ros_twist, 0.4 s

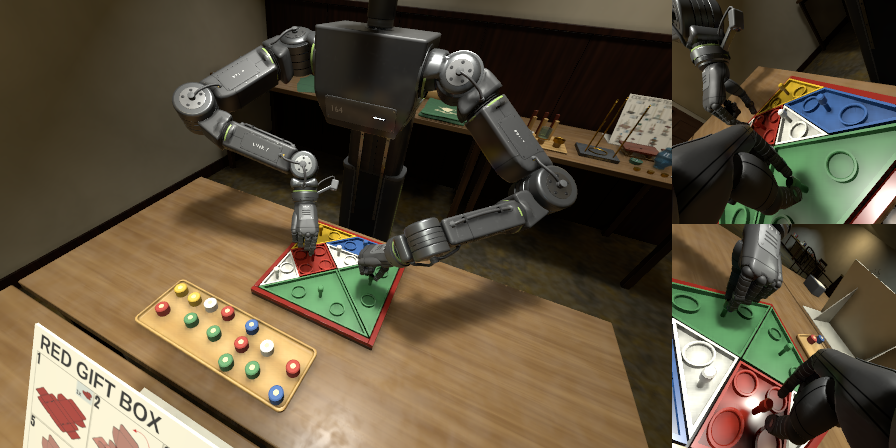R 373 1 65, 2 1 -100, 84 54 2, 12, tips 12 23 105, 13 57 106, 5 37 63, -8 34 55, -18 32 50. L 373 169 55, -1 1 -100, 16 99 0, 5, tips 13 -27 105, 13 -51 106, 6 -38 53, -9 -34 47, -18 -35 43. Base. Camera 860 266 594, -72 -30 -63, -43 90 7

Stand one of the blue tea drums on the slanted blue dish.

right_twist: {linear: {x: 0.000, y: 0.000, z: 0.000}, angular: {x: 0.00, y: 0.00, z: 0.00}}
right_gripper: {position: 0.011}
right_thumb: {thumb_x: 0.000, thumb_y: 0.000, thumb_z: 0.000}
right_index: {index_x: 0.000, index_y: 0.000, index_z: 0.000}
right_middle: {middle_x: 0.000, middle_y: 0.000, middle_z: 0.000}
right_ring: {ring_x: 0.000, ring_y: 0.000, ring_z: 0.000}
right_little: {little_x: 0.000, little_y: 0.000, little_z: 0.000}
left_twist: {linear: {x: 0.008, y: 0.096, z: 0.124}, angular: {x: 0.01, y: -0.01, z: 0.31}}
left_gripper: {position: 0.011}
left_thumb: {thumb_x: 0.000, thumb_y: 0.010, thumb_z: -0.002}
left_index: {index_x: 0.000, index_y: -0.010, index_z: -0.003}
left_middle: {middle_x: 0.000, middle_y: 0.003, middle_z: 0.016}
left_ring: {ring_x: 0.000, ring_y: -0.001, ring_z: 0.010}
left_little: {little_x: -0.001, little_y: 0.003, little_z: 0.008}
cmd_vel: {linear: {x: 0.000, y: 0.000}, angular: {z: 0.000}}
